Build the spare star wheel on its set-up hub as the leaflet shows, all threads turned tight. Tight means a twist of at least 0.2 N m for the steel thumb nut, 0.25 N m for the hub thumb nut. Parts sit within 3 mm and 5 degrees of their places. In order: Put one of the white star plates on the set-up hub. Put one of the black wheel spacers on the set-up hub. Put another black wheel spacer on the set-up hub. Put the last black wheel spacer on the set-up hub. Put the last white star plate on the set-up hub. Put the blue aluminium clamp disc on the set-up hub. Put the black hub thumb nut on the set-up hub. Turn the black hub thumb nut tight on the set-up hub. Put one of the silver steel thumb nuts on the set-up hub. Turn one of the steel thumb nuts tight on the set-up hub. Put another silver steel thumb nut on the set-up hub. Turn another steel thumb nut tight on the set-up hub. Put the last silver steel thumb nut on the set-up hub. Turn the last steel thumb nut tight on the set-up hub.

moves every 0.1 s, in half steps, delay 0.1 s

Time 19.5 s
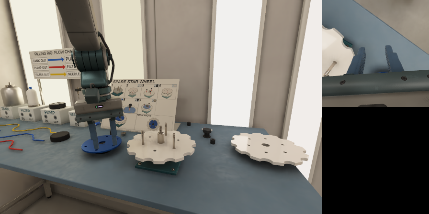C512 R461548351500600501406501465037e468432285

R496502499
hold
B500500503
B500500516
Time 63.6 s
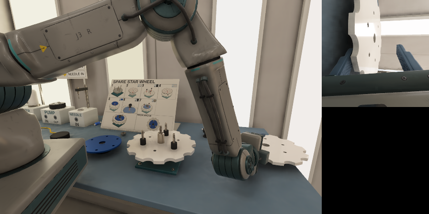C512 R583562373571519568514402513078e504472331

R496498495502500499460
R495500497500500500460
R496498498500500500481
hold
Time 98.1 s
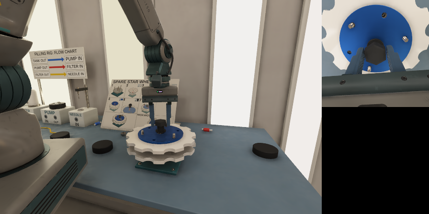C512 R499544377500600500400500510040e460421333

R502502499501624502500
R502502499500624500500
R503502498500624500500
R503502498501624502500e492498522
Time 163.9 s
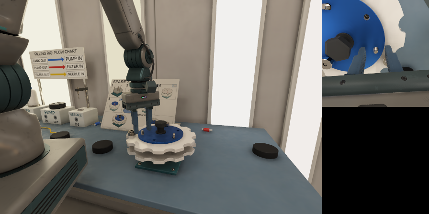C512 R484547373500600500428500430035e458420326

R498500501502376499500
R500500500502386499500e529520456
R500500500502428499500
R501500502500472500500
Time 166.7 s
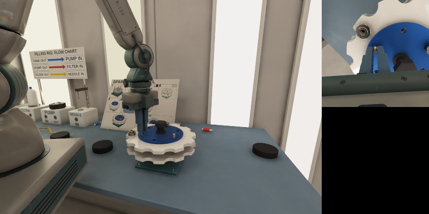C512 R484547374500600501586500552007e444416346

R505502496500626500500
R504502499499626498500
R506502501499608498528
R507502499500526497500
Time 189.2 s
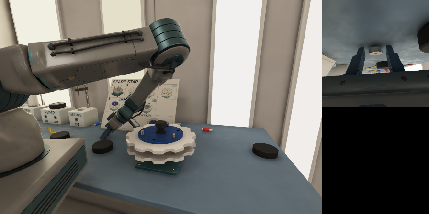C512 R431574426431571512483500401039e504485353

R499496498495500471500
R499496498493502465500
R500498500493500465500
R501500502493500465500
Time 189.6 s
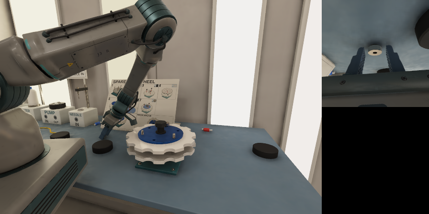C512 R430573426449586508483499402039e493465364

R501500502494500464500
R500500500494500464500
R502502499493500465500
R502504499493500465500
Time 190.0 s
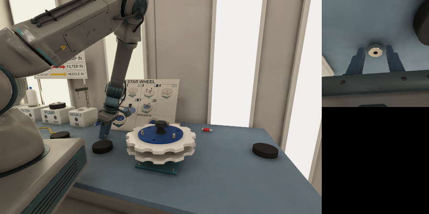C512 R430574426470595505482500402039e478451374

R502504499493500465500
R500504500493500465500
R501504502495500468500
R501502502498500481500
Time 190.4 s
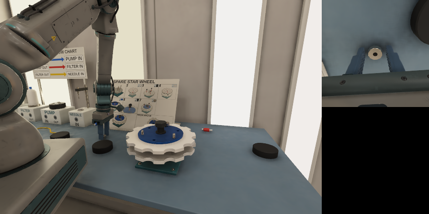C512 R431575426497600501482500402039e451440387

hold
R503500498499500498500
hold
R498500501
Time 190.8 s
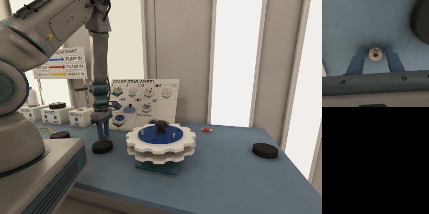C512 R431575426500600500482500402039e448439388

hold
hold
R497500500
R494502499500500500461
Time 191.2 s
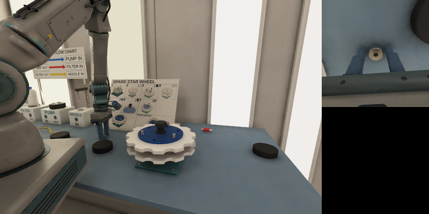C512 R431575426500600500482500402039e448439388

R496502501
R498500501
hold
hold
hold
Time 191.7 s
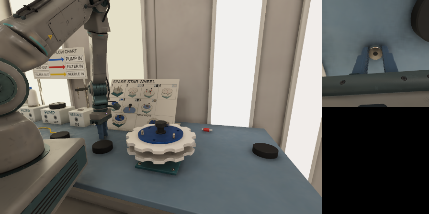C512 R430575426500600500482500402024e448439389

R502496499
R505474496
R511448489500502500500
R532436467501510502500
R554440445500520500500
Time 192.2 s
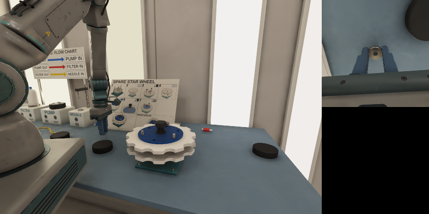C512 R432568425500600500481500402024e448436384

R568446434500524500500
R571450432498524501500
R571450432498524501500
R572452430500524500500
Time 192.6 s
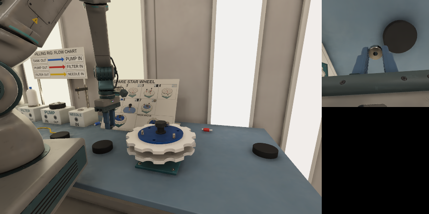C512 R448555409500600500462500408024e452423361

R571452431500522500500
R571452431500522500500
R572452430500524500500
R572452430500524500500
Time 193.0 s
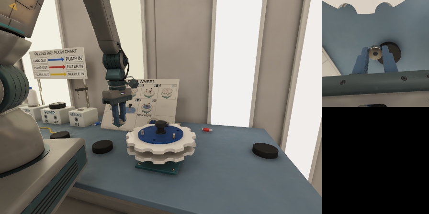C512 R461546396500600501449500414024e449418347

R574458429499524498500
R576468428499524498500
R576486425500526500500
R571502429498524501500
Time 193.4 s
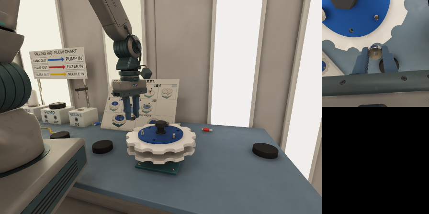C512 R478539379500600501433500426024e443414334

R547508456498516501500
R518504484
hold
hold
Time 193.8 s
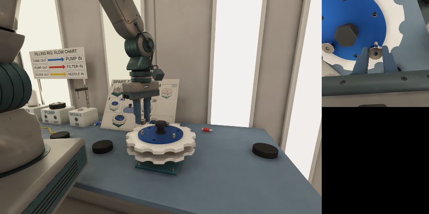C512 R484540373499600500428499431024e445414332

hold
hold
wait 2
R500502500
R500506500e509504495
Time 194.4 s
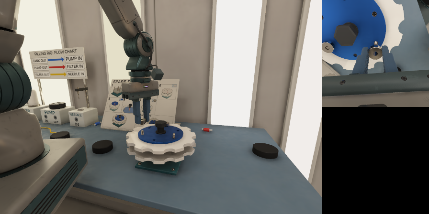C512 R484540373499600500428499431024e445414332

R502510499e513504494
R500512497
R500512497
R499512498
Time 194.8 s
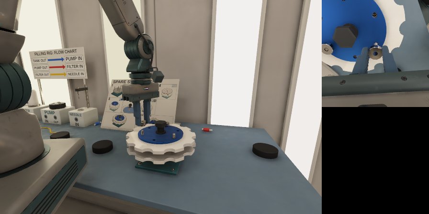C512 R484542373499600500428499431024e448415332

R500510500
R498510501
R497512502
R498512501
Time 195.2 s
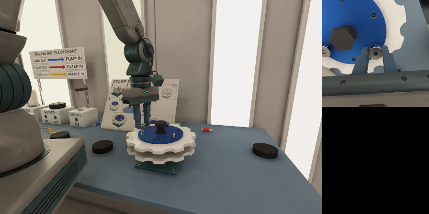C512 R484544373499600500428500431024e450416333

R500512500
R500510500
R500510500
R500512500
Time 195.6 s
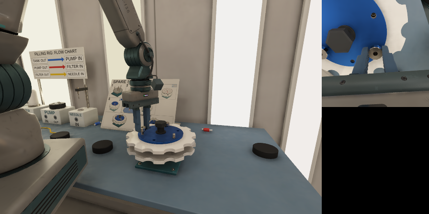C512 R484546373499600500428500431024e452417333

R498512501
R500512500
R500500500
hold
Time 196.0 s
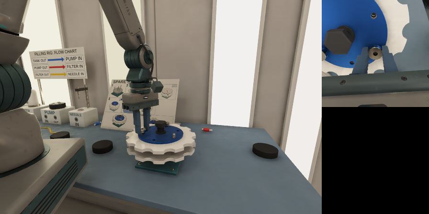C512 R484548373499600500428500431024e453418334

hold
hold
hold
hold
R500500500500548500500
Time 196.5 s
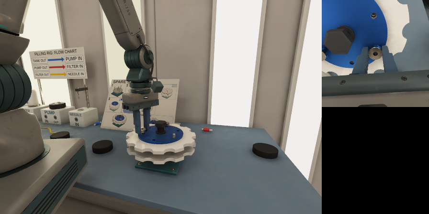C512 R484548373499600500428500431024e453418334

R500502500500596500500
R500502500500618500500
R502502499500620500500
R502502499498622501500
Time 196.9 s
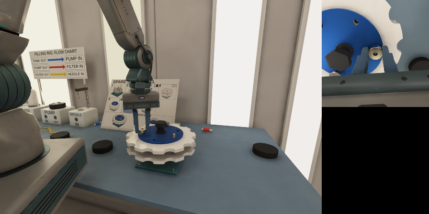C512 R484548373500600501401500489024e450417337

R502502499498622501500
R502502499498620501500e491500517
R502502499498620501500
R503502498498622501500
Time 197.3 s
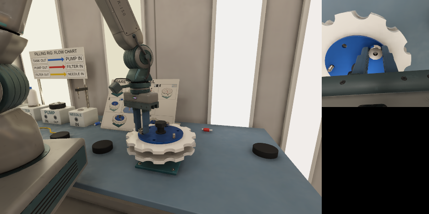C512 R484548374500600500436500577024e447416343

R503502498500622500500
R503502498500620500500
R505502496500620500500
R505502496499622498500e494500518
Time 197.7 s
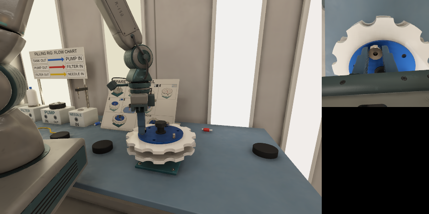C512 R483548374500600501507499600024e445416346

R505502496497622500500
R505502496500620500500
R503502495499620498500
R503500495499622498500
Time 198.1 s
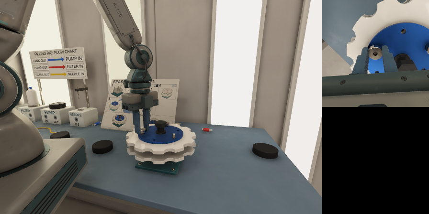C512 R483548374500600501587500550024e442416351

R505500493499622498500
R505500493499620498500e491504517
R505500493499620498500
R504500492499622498500
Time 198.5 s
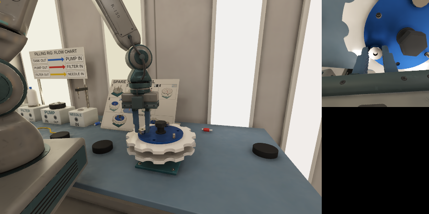C512 R484548374500600501594501466024e439417355

R502500493499606498511
R502500493499522498500
R502500496500432500500
R500502500498386501500
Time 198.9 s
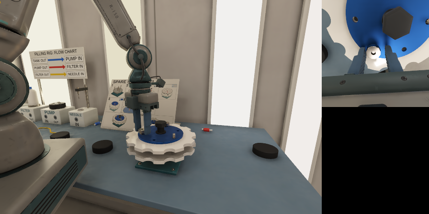C512 R484548373500600500579500439035e438417357

R501500502498376501500
R500500503500376500500
R498500501500376500500
R497500500500376500500
